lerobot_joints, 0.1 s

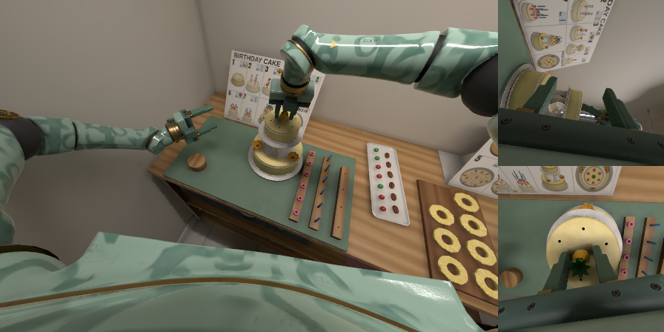R joints 101 16 -103 82 -121 87 -136, 552 -51 250, 26 1 -97, -1 -100 -1, 36. L joints 78 50 -121 80 -102 -54 120, 569 205 195, 63 -78 1, 0 1 100, 72. Torso joints 411. Base. Camera 112 9 614, 53 7 -84, 12 -99 0
{"right_j1.pos": 100.6, "right_j2.pos": 15.6, "right_j3.pos": -103.4, "right_j4.pos": 82.1, "right_j5.pos": -121.3, "right_j6.pos": 87.0, "right_j7.pos": -136.2, "right_grip.pos": 33, "left_j1.pos": 78.0, "left_j2.pos": 49.6, "left_j3.pos": -120.9, "left_j4.pos": 80.4, "left_j5.pos": -101.9, "left_j6.pos": -54.0, "left_j7.pos": 119.7, "left_grip.pos": 66, "t1.pos": 410.8, "forward.pos": 0.0, "left.pos": 0.0, "turn_left.pos": 0.0}

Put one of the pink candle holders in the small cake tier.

{"right_j1.pos": 102.7, "right_j2.pos": 15.8, "right_j3.pos": -102.9, "right_j4.pos": 82.4, "right_j5.pos": -120.0, "right_j6.pos": 88.6, "right_j7.pos": -137.3, "right_grip.pos": 33, "left_j1.pos": 78.0, "left_j2.pos": 49.7, "left_j3.pos": -120.9, "left_j4.pos": 80.4, "left_j5.pos": -101.9, "left_j6.pos": -54.0, "left_j7.pos": 119.6, "left_grip.pos": 66, "t1.pos": 410.8, "forward.pos": 0.1, "left.pos": 0.1, "turn_left.pos": 0.0}
